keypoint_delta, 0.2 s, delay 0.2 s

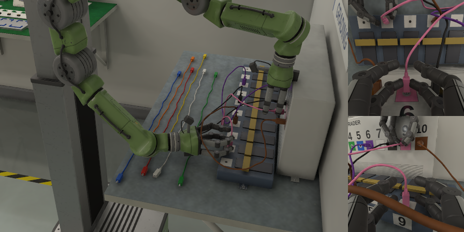R 179 745 1005, 99 -1 11, 10 -2 -99, 28, tips 18 -22 147, 18 22 147, -18 23 147, -18 -23 147. L 307 649 1034, -5 100 1, 29 0 96, 23, tips 18 20 146, 18 -19 146, -18 -10 146, -18 12 146. Base. Camera 816, 1 55 83, 100 -2 0

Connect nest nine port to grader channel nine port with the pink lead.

R500500500500500504501500496t500500499i500500500m500499501r500501500 L511499497503500505500499496t500500500i500500500m500551453r500449454 B500500500
